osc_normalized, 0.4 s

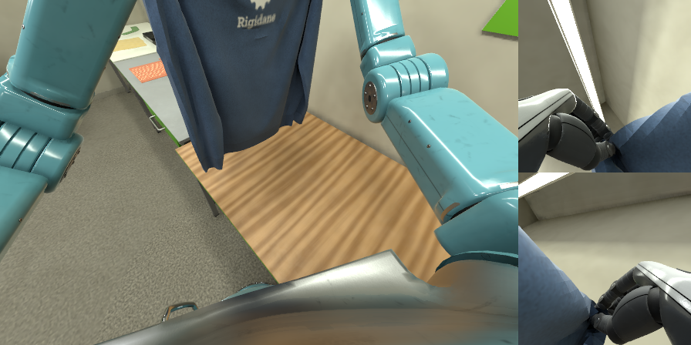R 791 -374 675, 93 -18 -31, 31 -6 95, 0, tips 16 43 122, 20 57 125, 3 56 124. L 615 17 676, 91 2 -41, -41 -2 -91, 0, tips 12 -44 122, 20 -55 125, 4 -57 126. Base. Head -15 52. Camera 115 -19 640, 59 -16 -79, -26 -97 0

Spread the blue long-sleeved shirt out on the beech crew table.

[0.000, 0.000, 0.000, 0.000, 0.000, 0.000, 0.99, 0.000, 0.000, 0.000, 0.000, 0.000, 0.000, 0.000, 0.000, 0.000, 0.000, 0.000, 0.000, 0.000, 0.000, 0.000, 1.00, 0.000, 0.000, 0.000, 0.000, 0.000, 0.000, 0.000, 0.000, 0.000, 0.000, 0.000, 0.000, 0.000, 0.000]
